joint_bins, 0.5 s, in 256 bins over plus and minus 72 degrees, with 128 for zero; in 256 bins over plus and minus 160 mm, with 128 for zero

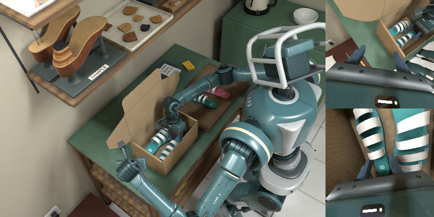R joints 73 -14 -85 61 -95 84 -13, 391 182 33, -21 17 -96, 97 -6 -22, 48. L joints -1 60 34 106 -88 97 -36, 400 440 189, 43 -44 -79, -71 -71 0, 78. Torso joints 373. Base. Camera -142 783 1250, 45 -45 -77, -78 -62 -9

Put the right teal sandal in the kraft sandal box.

130 128 129 128 129 129 128 138 128 128 128 128 128 128 128 181 128 128 128 128
